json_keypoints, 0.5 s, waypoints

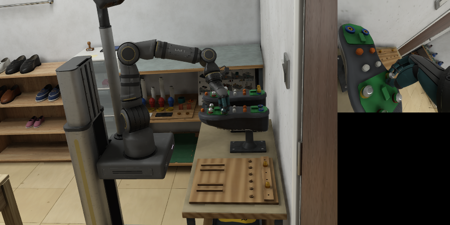R 421 3 187, -2 0 -100, 43 -90 0, 15, tips 12 26 104, 20 54 105, 6 53 105. Base. Camera 515 -1448 790, -19 90 -38, 98 17 -11
{"arm": {"points": [422.4, 3.6, 306.7, 412.9, 19.2, 186.8, 428.3, -12.6, 186.6], "thumb": [11.9, 25.7, 104.5], "index": [19.9, 54.2, 104.8], "middle": [5.7, 53.1, 105.1]}, "base": [0.0, 0.0, 0.000]}

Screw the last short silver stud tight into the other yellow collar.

{"arm": {"points": [420.8, 2.5, 311.5, 400.3, 2.8, 191.6, 440.6, 2.7, 191.5], "thumb": [11.8, 23.7, 104.5], "index": [19.9, 55.8, 104.7], "middle": [5.7, 56.0, 105.1]}, "base": [0.1, 0.1, 0.000]}
